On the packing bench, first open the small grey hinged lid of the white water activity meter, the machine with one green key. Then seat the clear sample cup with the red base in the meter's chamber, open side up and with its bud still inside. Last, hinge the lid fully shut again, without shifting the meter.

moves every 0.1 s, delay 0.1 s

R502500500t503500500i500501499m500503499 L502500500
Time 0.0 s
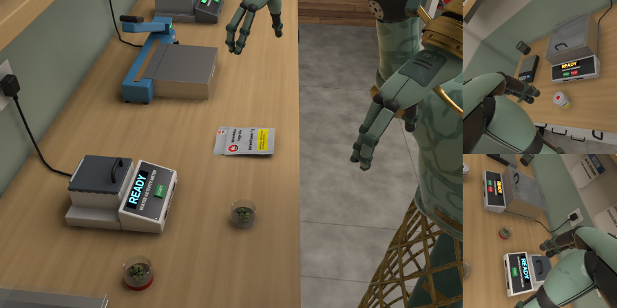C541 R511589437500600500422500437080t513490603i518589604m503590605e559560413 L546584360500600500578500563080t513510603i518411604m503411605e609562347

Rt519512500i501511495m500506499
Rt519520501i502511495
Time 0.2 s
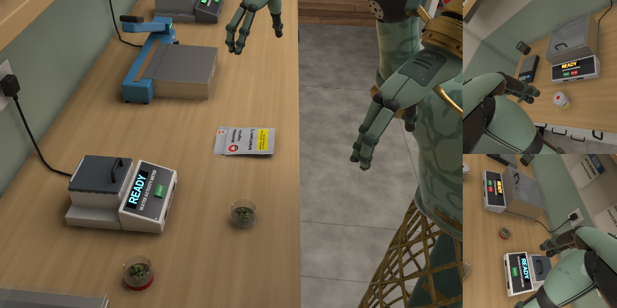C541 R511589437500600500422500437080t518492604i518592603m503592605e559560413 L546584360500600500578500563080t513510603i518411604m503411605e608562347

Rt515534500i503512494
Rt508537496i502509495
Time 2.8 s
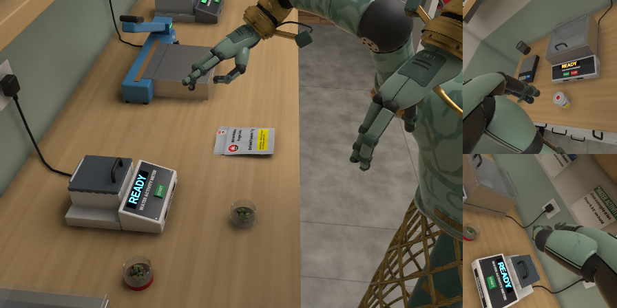C541 R492614430474596493413474458024t539571568i522620582m503595604e553568402 L546584360500600500578500563080t513510603i518411604m503411605e608562347

R474539488496511513500t501500499
R473539488496511512500e479531484
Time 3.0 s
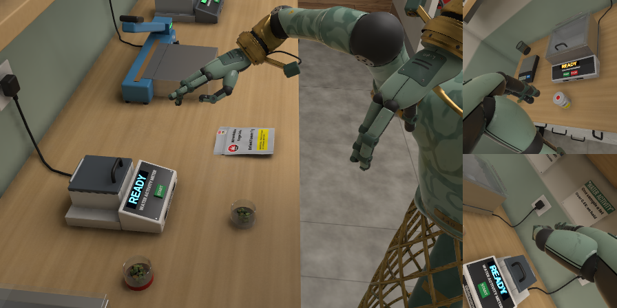C541 R486623427464593493413464467024t539571568i522620582m503595604e549573399 L546584360500600500578500563080t513510603i518411604m503411605e609562347

R473539488496511512500e479537483
R474540488496511513500e481540485
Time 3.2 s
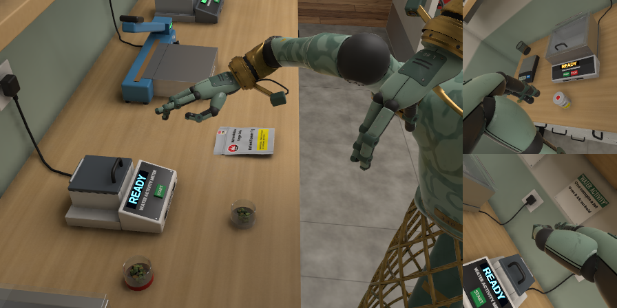C541 R479631425456590494414456476024t540571568i522620582m503595604e545581395 L546584360500600500578500563080t513510603i518411604m503411605e609562347

R476540490495511513500e483543487
R478539492495510513500e485545490
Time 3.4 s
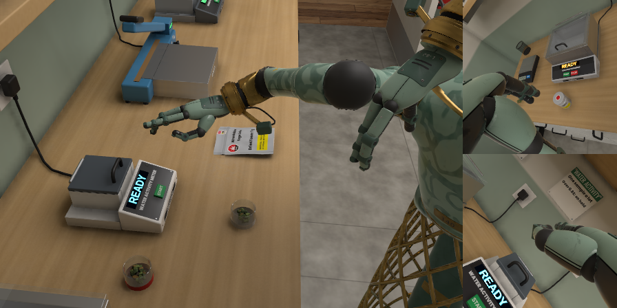C541 R473640423447585495416447485024t540571567i522621582m503595604e541590392 L546584360500600500578500563080t513510603i518411604m503411605e609562347

R483536495496509511500e489543493
R488531498497508509500
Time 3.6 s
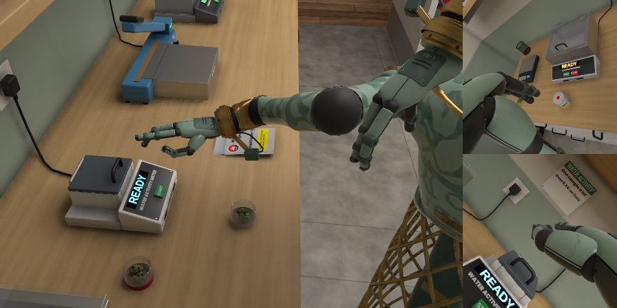C541 R468648422440580497420440492024t540571567i522621582m503595604e539599391 L546584360500600500578500563080t513510603i518411604m503411605e609562347

R492524499498506507500
R495517499498504505500
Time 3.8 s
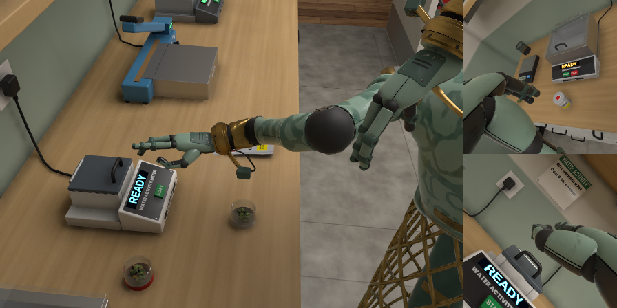C541 R466654422436577499423436497024t540571567i522621582m503595604e538605390 L546584360500600500578500563080t513510603i518411604m503411605e609562347

R498509500
hold
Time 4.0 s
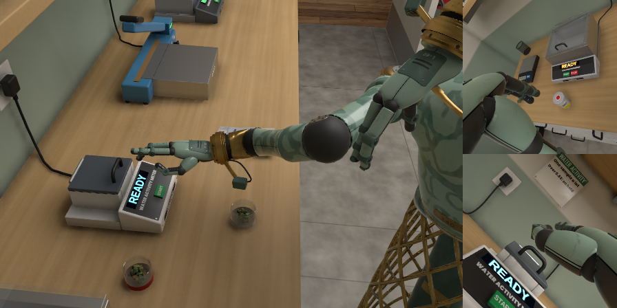C541 R465656422435576499424435499024t540571567i522621582m503595604e537608390 L546584360500600500578500563080t513510603i518411604m503411605e609562347

R502499499
hold
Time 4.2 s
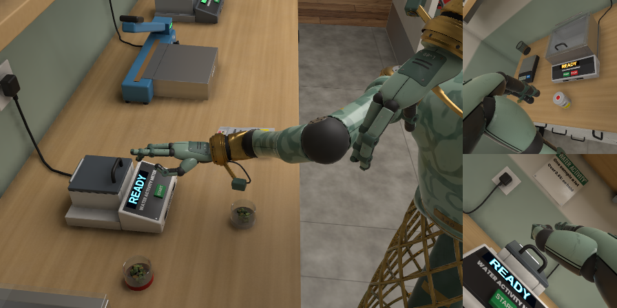C541 R465656422435576499424435499024t540571567i522621582m503595604e537608390 L546584360500600500578500563080t513510603i518411604m503411605e609562347

R500500500500500501500
R494507500500500502500
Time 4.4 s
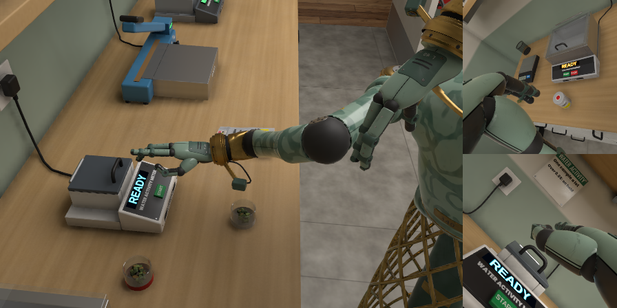C541 R465656422434575499425434499024t540571567i522621582m503595604e537608391 L546584360500600500578500563080t513510603i518411604m503411605e609562347

R487515500500500503500t499500500
R484518501500500504500
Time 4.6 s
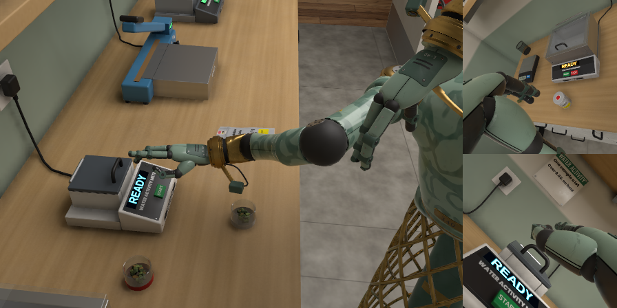C541 R462660422433574499426433499024t540572567i522621582m503595604e536611392 L546584360500600500578500563080t513510603i518411604m503411605e609562347

R483516501500500504500
R486511501500500503500t500500501
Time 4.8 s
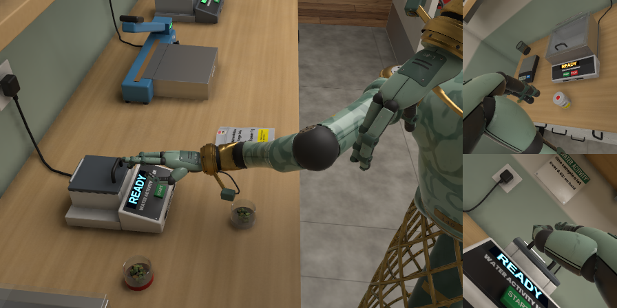C541 R457663422430572499428430499024t539571567i522621582m503595604e534616395 L546584360500600500578500563080t513510603i518411604m503411605e609562347

R490506501500500502500
R493500501
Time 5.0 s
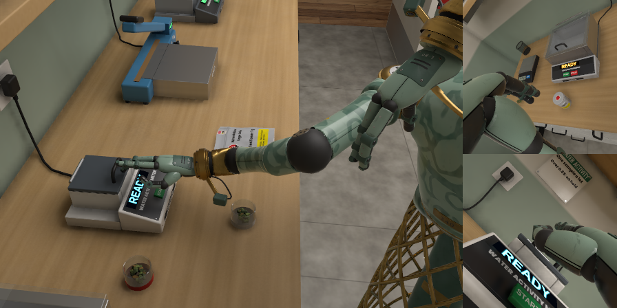C541 R454665423429571499429429499024t539571568i522621582m503595604e533618396 L546584361500600500578500563080t513510603i518411604m503411605e609562347

R494497501
R496493501t500500499
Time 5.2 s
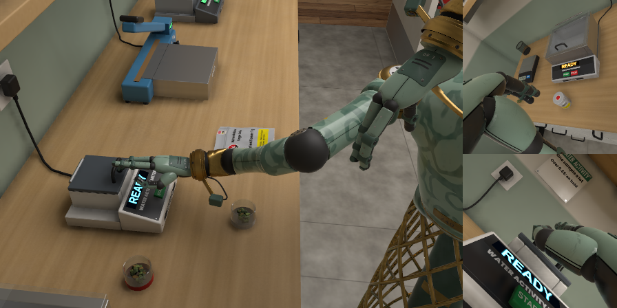C541 R453665423429571499429429499024t540571568i522621582m503595604e532618397 L546584360500600500578500563080t513510603i518411604m503411605e609562347

R498489500500500499500
R498486500500500498500
